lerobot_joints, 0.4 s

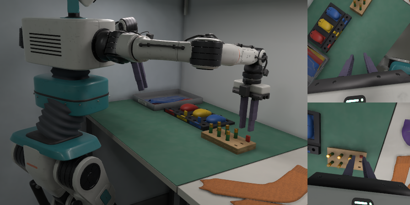R joints 66 94 -72 89 92 -84 17, 343 -600 81, 0 0 -100, -38 -93 0, 28. L joints 83 -9 -74 104 77 -97 39, 286 -164 177, 8 -25 -97, -94 -34 1, 39. Torso joints 340. Base. Camera -759 -920 474, 80 53 -27, 56 -83 2
{"right_j1.pos": 65.8, "right_j2.pos": 94.3, "right_j3.pos": -72.3, "right_j4.pos": 88.5, "right_j5.pos": 92.0, "right_j6.pos": -83.7, "right_j7.pos": 16.5, "right_grip.pos": 22, "left_j1.pos": 82.6, "left_j2.pos": -9.3, "left_j3.pos": -73.7, "left_j4.pos": 104.0, "left_j5.pos": 77.1, "left_j6.pos": -96.9, "left_j7.pos": 39.3, "left_grip.pos": 31, "t1.pos": 340.3, "forward.pos": 0.0, "left.pos": 0.0, "turn_left.pos": 0.0}

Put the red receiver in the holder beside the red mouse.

{"right_j1.pos": 62.2, "right_j2.pos": 93.7, "right_j3.pos": -75.7, "right_j4.pos": 86.0, "right_j5.pos": 92.5, "right_j6.pos": -76.8, "right_j7.pos": 14.4, "right_grip.pos": 22, "left_j1.pos": 82.6, "left_j2.pos": -9.3, "left_j3.pos": -73.7, "left_j4.pos": 104.0, "left_j5.pos": 77.1, "left_j6.pos": -96.9, "left_j7.pos": 39.3, "left_grip.pos": 31, "t1.pos": 340.3, "forward.pos": -0.2, "left.pos": 0.0, "turn_left.pos": 0.0}
